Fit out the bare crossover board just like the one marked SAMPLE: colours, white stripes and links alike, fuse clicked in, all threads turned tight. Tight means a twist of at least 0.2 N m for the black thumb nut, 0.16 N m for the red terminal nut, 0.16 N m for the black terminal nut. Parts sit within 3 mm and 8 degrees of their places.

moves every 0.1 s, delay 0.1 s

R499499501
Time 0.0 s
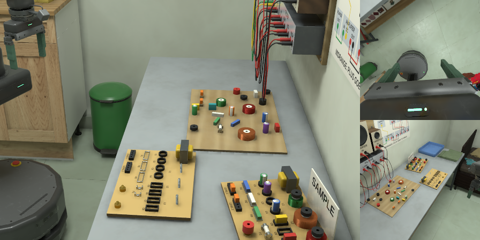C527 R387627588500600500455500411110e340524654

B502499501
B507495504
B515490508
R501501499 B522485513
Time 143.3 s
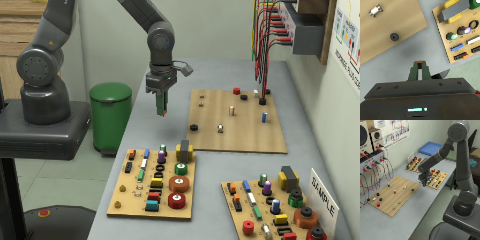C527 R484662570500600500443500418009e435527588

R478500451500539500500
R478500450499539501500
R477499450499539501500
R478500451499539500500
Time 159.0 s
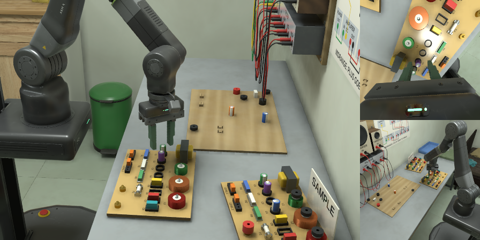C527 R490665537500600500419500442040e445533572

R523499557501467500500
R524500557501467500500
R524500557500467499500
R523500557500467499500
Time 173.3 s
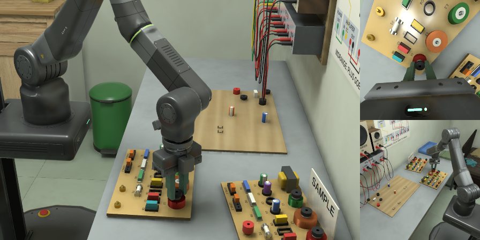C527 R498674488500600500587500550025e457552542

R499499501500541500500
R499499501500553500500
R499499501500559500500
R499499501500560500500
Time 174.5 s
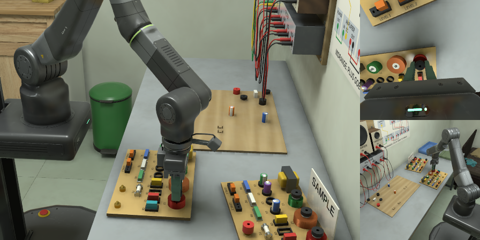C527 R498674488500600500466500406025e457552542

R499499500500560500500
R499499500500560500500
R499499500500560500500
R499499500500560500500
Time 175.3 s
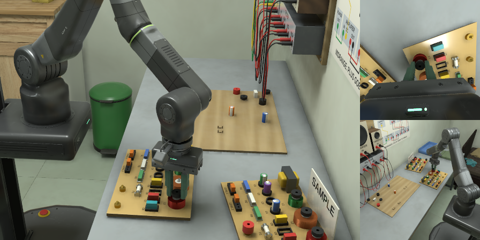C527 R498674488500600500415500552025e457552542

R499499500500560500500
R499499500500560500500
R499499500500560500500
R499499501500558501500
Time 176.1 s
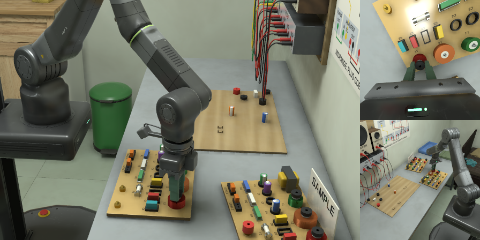C527 R498674488500600500539500592035e457552542

hold
hold
hold
R499499500500488500500
R499499500500473500500
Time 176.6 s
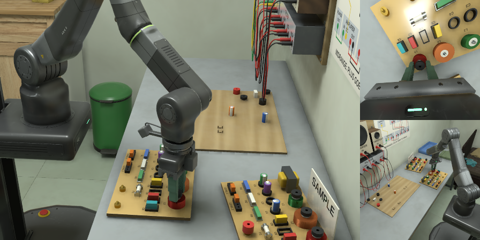C527 R498674488500600500533500594031e457553542

R499499501499458500500
R499499501500447500500
R500499501500441500500
R500499501500440499500
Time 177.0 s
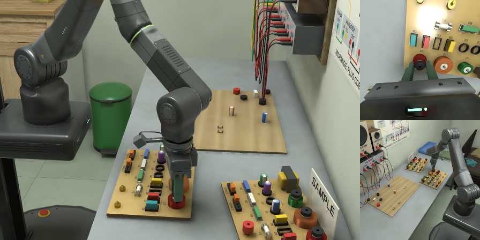C527 R498674488500600500462500592031e457553542

R499499501500440499500
R499499501500440500500
R499499501500440500500
R499499501500440500500
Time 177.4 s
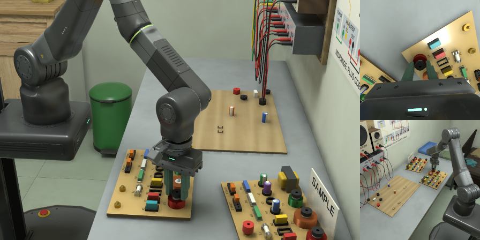C527 R498674488500600500404500528031e457552542

R499499501500440500500
R499499501500440500500
R500499501500440500500
R499499501500440500500
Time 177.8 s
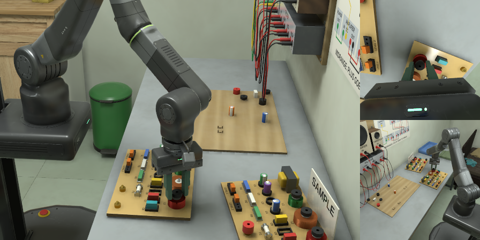C527 R498674488500600500418500443031e457552542

R499499501500440500500
R499499501500440500500
R500499500500440500500
R500499500500440500500
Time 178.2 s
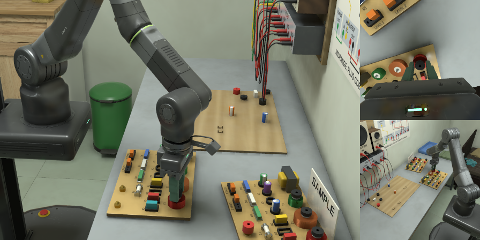C527 R498674488500600501492501400031e457553542

R499499501500440499500
R499499501500440499500
R499499501499440500500
R499499501499440500500
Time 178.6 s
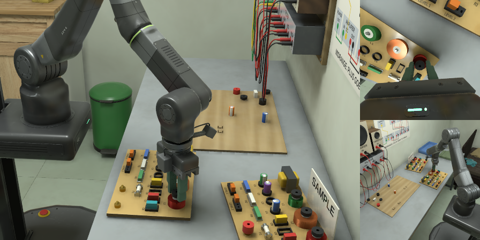C527 R498674488500600500580500440031e457553542

R499499501500440500500
R499499501500440500500
R499499501500440500500
R500499501500442500500
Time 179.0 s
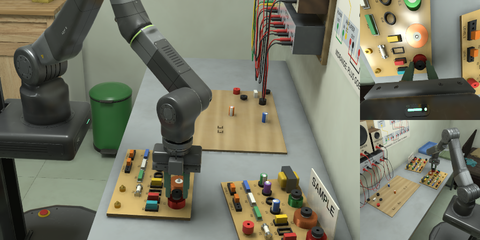C527 R498674488499600500599501513031e457553542

R500499500500453499500
R499499501500466499490
R499499501500481500500
hold
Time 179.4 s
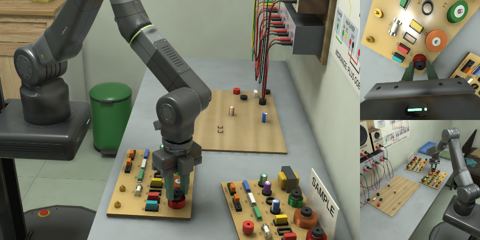C527 R498674488500600500578500562031e457552542

hold
hold
hold
R499499501
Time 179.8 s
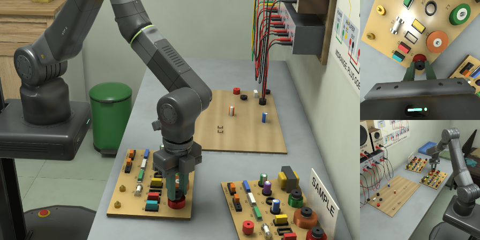C527 R498674488500600500578500562025e457553542

hold
R499499501500502500500
R499499501500512500500
R499499501500526500500
R499499501500542500500
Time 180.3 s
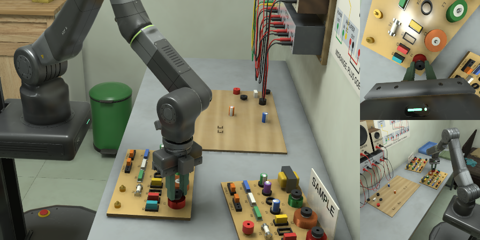C527 R498674488500600500589500546025e457553542

R499499501500553500500
R499499501500558500500
R499499501500560500500
R499499501500560500500
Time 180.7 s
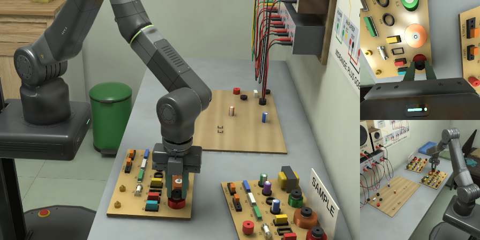C527 R498674488500600500594500466025e457553542

R499499501500560500500
R499499501500560500500
R500499501500560500500
R500499501500560500500
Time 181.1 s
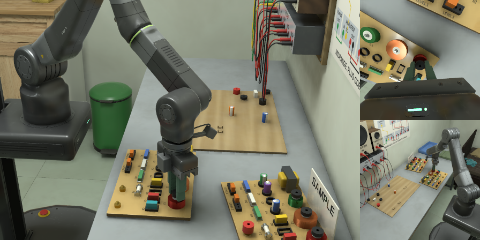C527 R498674488500600500522500402025e457552542

R500499501500560500500
R500499501500560500500
R500499500500560500500
R500499500500560500500
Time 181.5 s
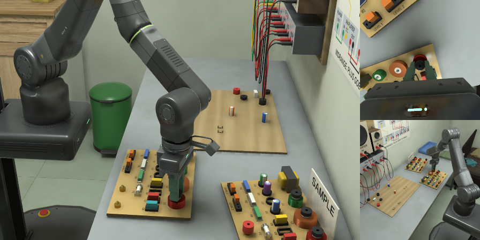C527 R498674488500600500447500415025e457552542

R500499500500560500500
R500499500500560500500
R499499500500560500500
R499500500500560500500
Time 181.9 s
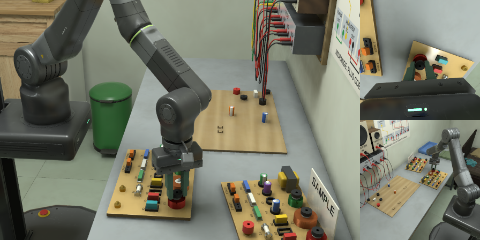C527 R498674488500600500401500488025e457552542

R499500500500560500500
R499500500500560500500
R499500500500560500500
R499500500500560500500
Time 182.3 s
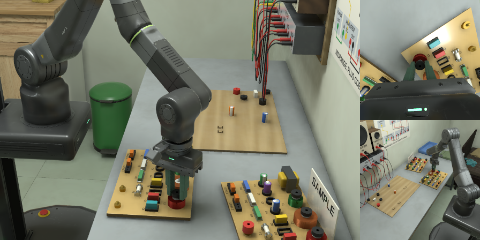C527 R498674488500600500428500569025e457553542

R499500500500560500500
R499500500500560500500
R499500500500558501500
R499500500500548501500
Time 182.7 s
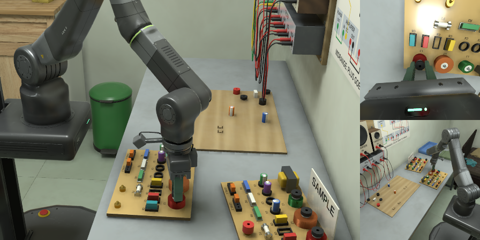C527 R498675488500600500507500600025e457553542

R499500501500535500510
R499500501499519500506
hold
R499499501500501500500
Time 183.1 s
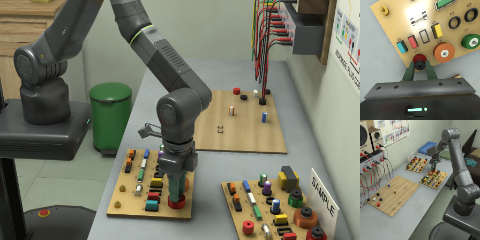C527 R498675488500600500539500592035e457553542

hold
hold
hold
hold
R499499501500487500500
